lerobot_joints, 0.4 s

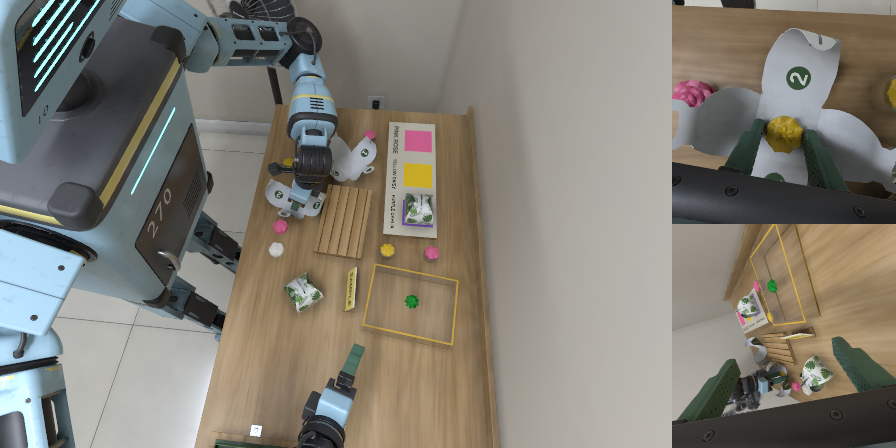R joints 62 64 -62 100 -59 51 -156, 469 -237 988, 18 80 -58, -12 -56 -82, 100. L joints 65 48 -92 120 -110 85 65, 249 206 817, -30 4 -95, 14 99 0, 43. Torso joints 500. Base. Camera 482 -328 1735, -11 46 -88, 98 18 -3
{"right_j1.pos": 62.1, "right_j2.pos": 64.2, "right_j3.pos": -61.8, "right_j4.pos": 99.7, "right_j5.pos": -59.2, "right_j6.pos": 51.2, "right_j7.pos": -155.7, "right_grip.pos": 91, "left_j1.pos": 65.3, "left_j2.pos": 48.1, "left_j3.pos": -91.6, "left_j4.pos": 119.7, "left_j5.pos": -109.5, "left_j6.pos": 85.0, "left_j7.pos": 65.5, "left_grip.pos": 39, "t1.pos": 500.1, "forward.pos": 0.0, "left.pos": 0.0, "turn_left.pos": 0.0}

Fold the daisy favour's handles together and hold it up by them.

{"right_j1.pos": 62.1, "right_j2.pos": 64.3, "right_j3.pos": -61.8, "right_j4.pos": 99.7, "right_j5.pos": -59.2, "right_j6.pos": 51.1, "right_j7.pos": -155.7, "right_grip.pos": 91, "left_j1.pos": 66.0, "left_j2.pos": 51.7, "left_j3.pos": -91.2, "left_j4.pos": 129.1, "left_j5.pos": -117.2, "left_j6.pos": 84.8, "left_j7.pos": 71.3, "left_grip.pos": 48, "t1.pos": 500.1, "forward.pos": 0.1, "left.pos": -0.1, "turn_left.pos": 0.0}
